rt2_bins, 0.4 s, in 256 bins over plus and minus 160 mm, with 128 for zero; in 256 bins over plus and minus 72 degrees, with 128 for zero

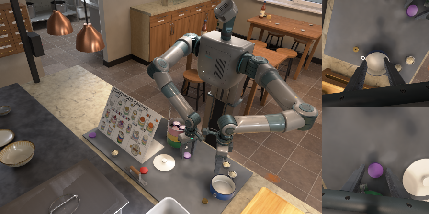R 519 152 26, 0 0 -100, 94 -35 0, 61. L 601 381 180, 0 0 -100, -87 -50 0, 49. Base. Camera 1393 709 1102, -60 -54 -59, -69 72 4

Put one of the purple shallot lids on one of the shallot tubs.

0 128 128 128 128 128 128 174 128 128 128 128 128 128 158 128 128 128
